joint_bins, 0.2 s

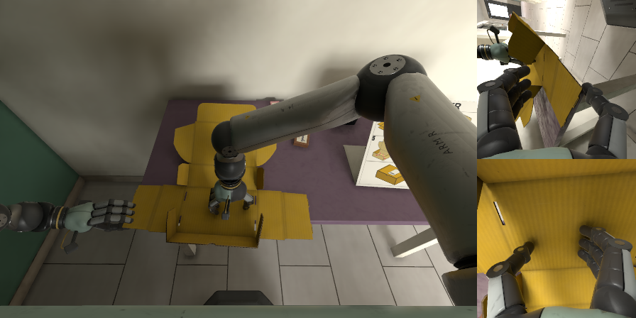R joints 93 4 -117 98 -62 -1 96, 434 25 20, 0 1 -100, 5 100 1, 73, tips 0 -46 145, 23 44 147, 0 45 147, -23 44 147. L joints 71 83 -121 94 -12 55 31, 381 340 32, 13 -89 -43, -6 43 -90, 83, tips 0 51 145, 23 -50 146, 0 -50 146, -23 -50 146. Torso joints 720. Base. Head 0 52. Camera 127 3 659, 61 0 -79, 0 -100 0

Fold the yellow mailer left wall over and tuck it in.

128 128 128 128 128 128 128 117 128 129 128 128 128 128 128 127 128 128 128 128 135 133 131 136 113 125 124 169 128 128 128 128 128 128 128 128 128 128 128 128 128 128 128 128 128 128
